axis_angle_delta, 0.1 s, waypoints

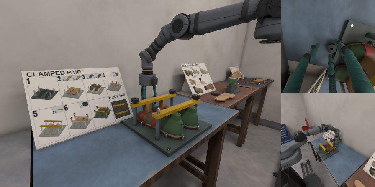R 709 64 29, 0 0 -100, -53 -84 0, 62. Base. Camera 147 557 311, 76 -60 -26, -62 -79 0

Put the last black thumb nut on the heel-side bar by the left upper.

position: 0.0 0.0 -0.8; rotation: 0.08 -0.78 -0.62 0.6
base: 0.0 0.0 0.0
